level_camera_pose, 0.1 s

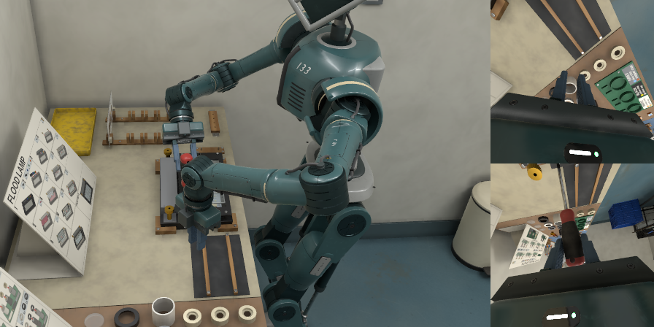R -100 906 1208, 17 60 -78, 98 1 22, 33. L -53 945 964, 0 100 1, 70 1 -72, 20. Base. Camera 1124, 4 59 81, 100 -7 0
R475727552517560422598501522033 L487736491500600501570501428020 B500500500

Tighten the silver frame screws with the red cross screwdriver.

R475727552503561421600501505020
